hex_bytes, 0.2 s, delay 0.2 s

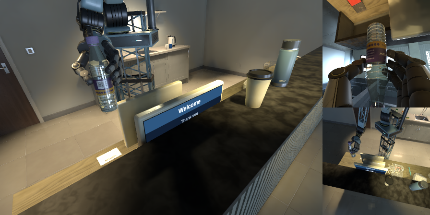R -198 138 477, 26 55 -79, 96 -6 28, 48, tips 0 -35 176, 30 35 178, 0 36 178, -30 29 178. Camera 675, -3 48 88, 100 7 0

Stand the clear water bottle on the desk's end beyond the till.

95461B88E8AD82685EC7C800800800800800800800800800800800800
